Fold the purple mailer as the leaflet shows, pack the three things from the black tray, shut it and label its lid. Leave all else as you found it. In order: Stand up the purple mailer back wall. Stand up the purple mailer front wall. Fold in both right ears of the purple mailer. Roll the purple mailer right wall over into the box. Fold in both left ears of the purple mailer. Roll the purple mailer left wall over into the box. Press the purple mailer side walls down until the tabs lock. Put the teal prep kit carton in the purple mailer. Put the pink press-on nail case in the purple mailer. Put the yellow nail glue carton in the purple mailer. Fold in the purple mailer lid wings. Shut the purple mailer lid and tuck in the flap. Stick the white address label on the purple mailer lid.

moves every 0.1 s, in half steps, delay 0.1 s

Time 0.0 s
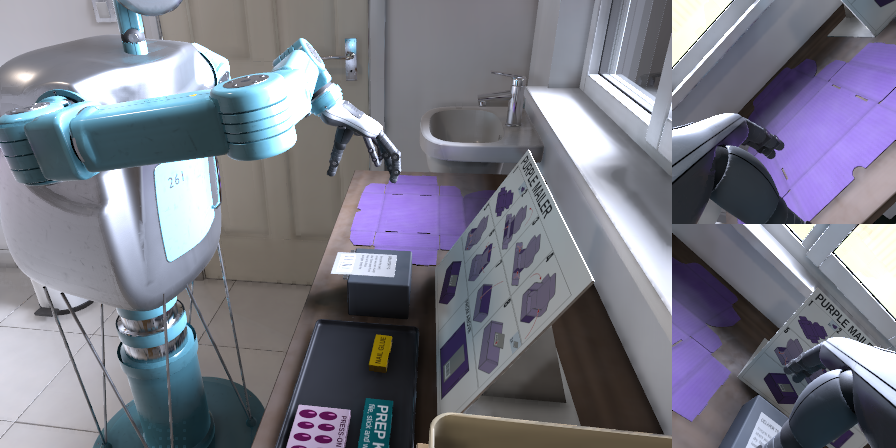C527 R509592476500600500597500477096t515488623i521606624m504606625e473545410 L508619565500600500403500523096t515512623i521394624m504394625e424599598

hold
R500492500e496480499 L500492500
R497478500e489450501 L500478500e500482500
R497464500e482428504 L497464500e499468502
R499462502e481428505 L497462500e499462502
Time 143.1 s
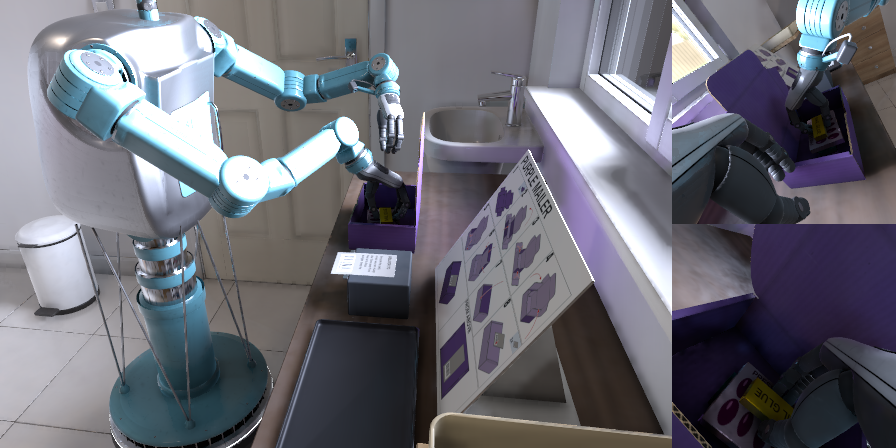C527 R524637524500600500600500494028t515525625i522567626m504568625e451595470 L529614574489597478469517593030t515476625i521431626m504430626e464588629

Rt500492500i500509500
hold
Ri499503499
hold
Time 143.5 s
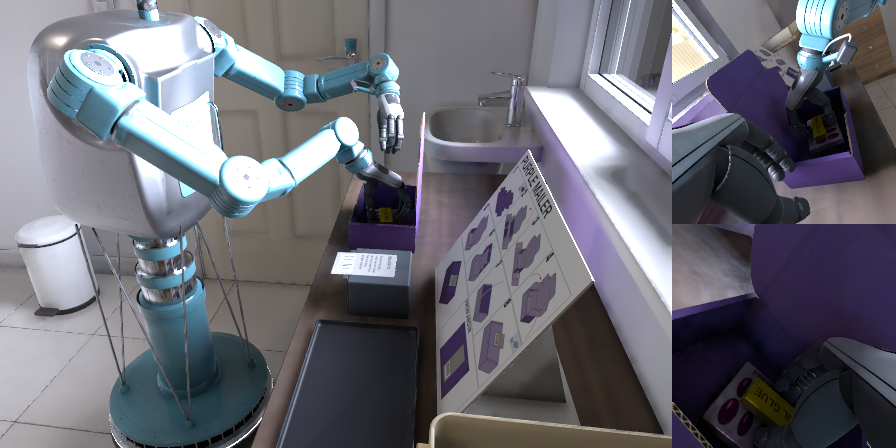C527 R524637524500600500600500494043t515518624i522576625m504574625e451595470 L529614574489597478469517593030t515476625i521431626m504430626e464588629

Rt500501500
Rt500507499i500496500m500498500
Rt500512498i500493500m500497499
R500496500t501515498i500491500m500496499 L500494497500496500500
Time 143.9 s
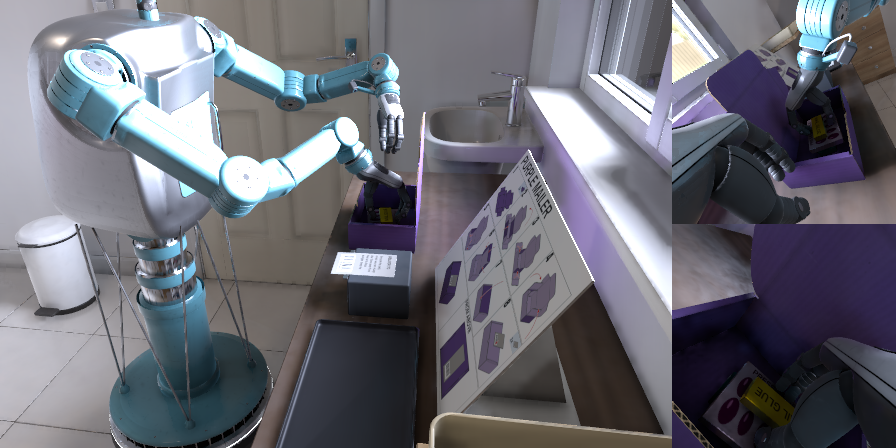C527 R524637524500600500600500494039t515520624i521575625m504573625e451595470 L529614574489597478469517593030t515476625i521431626m504430626e464588629

R500476500t500497501i500500501m500501501e510488493 L498462483499480494500
R500450500m500503501 L494426468500464490500
R497434500503500500500t499491501 L494420462500460490500
R496456502 L497452475498474493500
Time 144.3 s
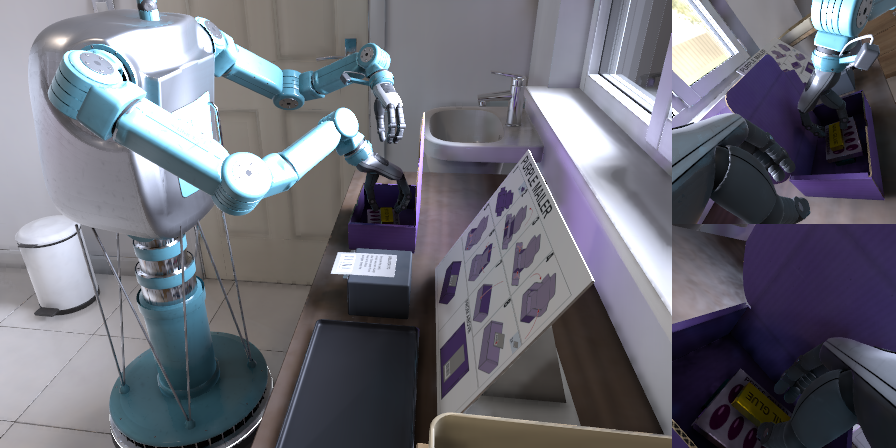C527 R524631524500600500600500494037t515522624i521573626m504573625e453593469 L528604570498597478454519587030t515476625i521431626m504430626e462588632

Rt500499500
R502500501
hold
hold
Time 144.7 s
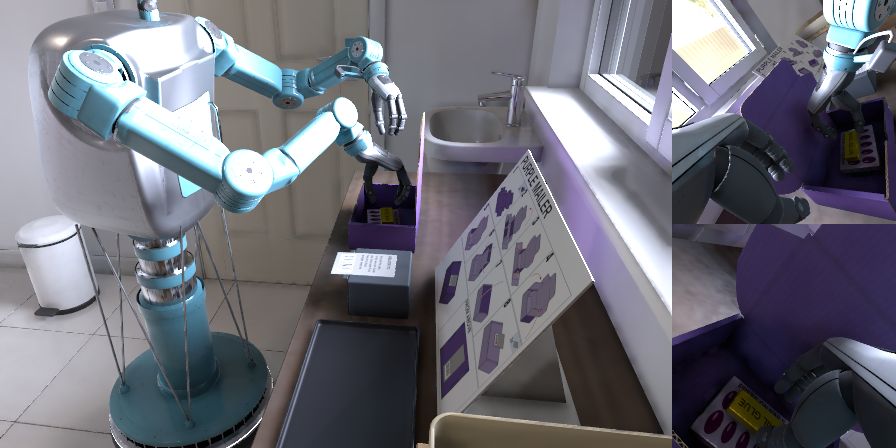C527 R524627524500600501600500494040t515519624i521574626m504574625e454591468 L528600568501597476447521583030t515476625i521431626m504430626e462588633

R497478500 L500480487500490497500
R494458498506498499500t500498500i500502500m500502500 L499460474501478496500
R487460480526498495500 L499446462500466493500
R479476459544498491500i500502500 L500444450500458490500
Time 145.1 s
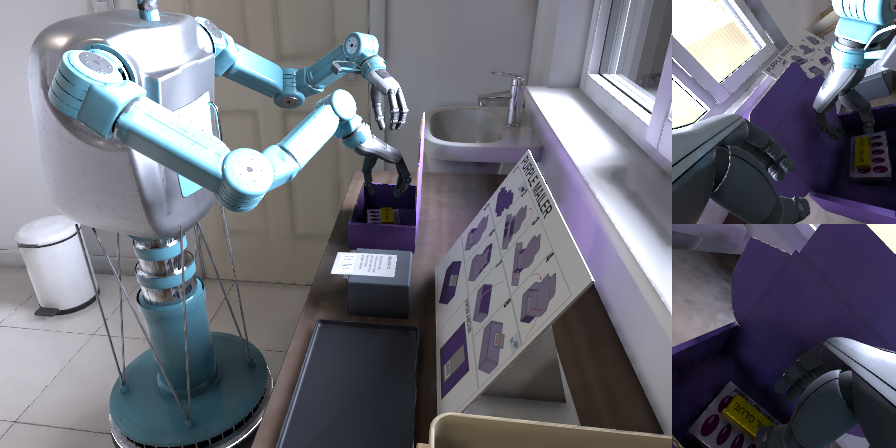C527 R523621524501600505600499495041t515519624i521575626m504575625e454591467 L528595564506597477439522577030t515476625i521431626m504430626e462587633

R471486440553498490500t500496500i500504500m500503500 L502446441500456487500
R468492430553498490500t500498500i500502500m500502500 L506452439500456487500
R472500428556498490500t500497500i500503500m500503500 L516460437499460489500
R478506433556498490500e406530415 L525464431499462489500
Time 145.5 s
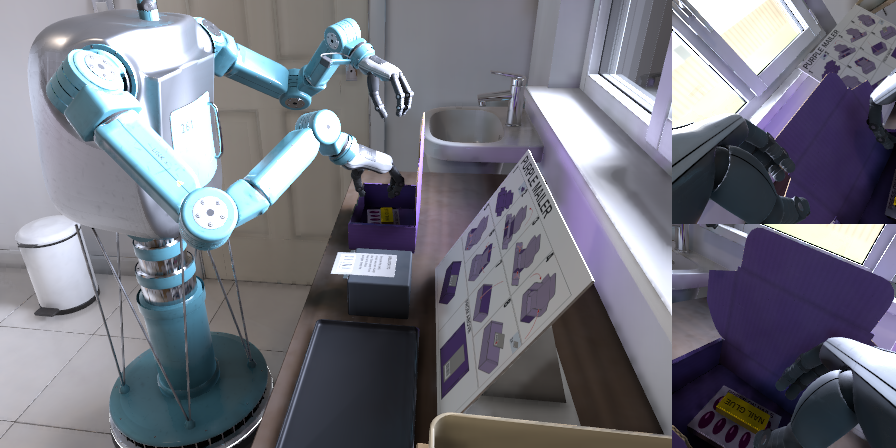C527 R517618513508591541600493495047t515516624i521578626m504578625e441600449 L530584552521596481420528554030t515476625i521431626m504430626e468587626

R482518438556498490500e411520429 L532468426500462490500
R487524445550500490500e421512445 L537472422500462490500
R494518465532502494500 L543478417500462490500
R500508487 L546486420500464490500
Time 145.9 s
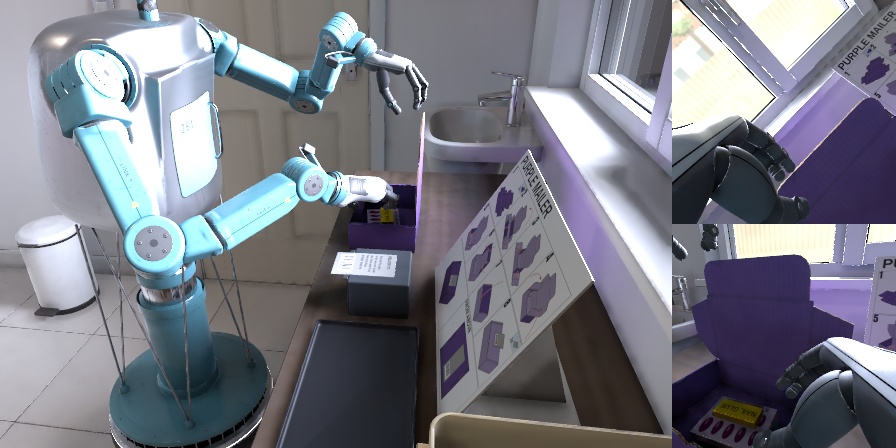C527 R514621502514569571599488492050t515515624i521579626m504580626e423605433 L537577536532594488411534530030t515476625i521431626m504430626e478585607

R500502500503500500500 L530494450500478493500
L511500483
hold
hold
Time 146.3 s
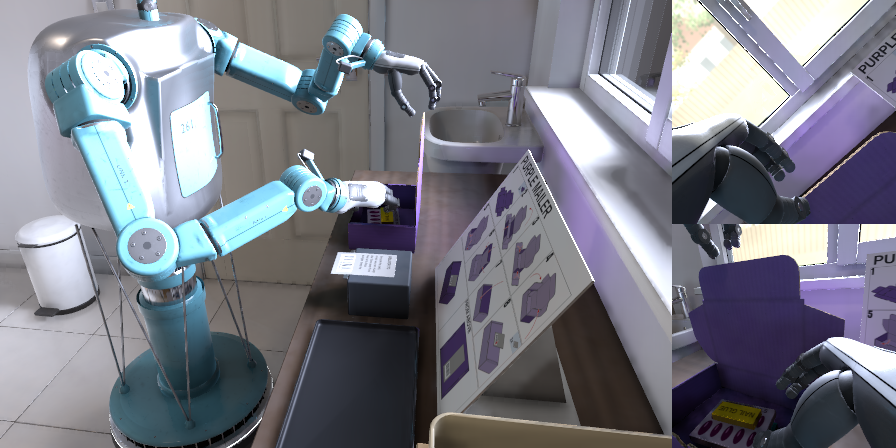C527 R514621501514567573599488492050t515515624i521579626m504580625e420605432 L543576528537593493409537518030t515476625i521431626m504430626e481581592

hold
L500500500
R500508500 L500512500t500498500i500501500m500501500
R498522499 L498534499500500497500t501492498i500505499m500503499
